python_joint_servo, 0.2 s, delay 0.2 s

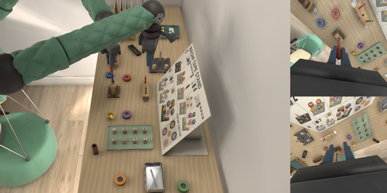R joints -48 141 54 76 121 -92 -130, 878 -366 293, 0 0 -100, -38 -92 0, 30. L joints 128 1 -115 83 -48 75 95, 724 -237 193, 0 0 -100, 45 -89 0, 13. Torso joints 443. Camera 698 -1174 973, 13 67 -73, 98 -18 2
right.servo_j([-0.830, 2.455, 0.946, 1.333, 2.118, -1.603, -2.272])
right.gripper.move(0.030)
left.servo_j([2.228, 0.009, -2.002, 1.453, -0.846, 1.310, 1.663])
left.gripper.move(0.013)
torso.move(0.443)

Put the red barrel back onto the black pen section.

left.servo_j([2.199, 0.004, -2.022, 1.477, -0.873, 1.266, 1.679])
left.gripper.move(0.000)
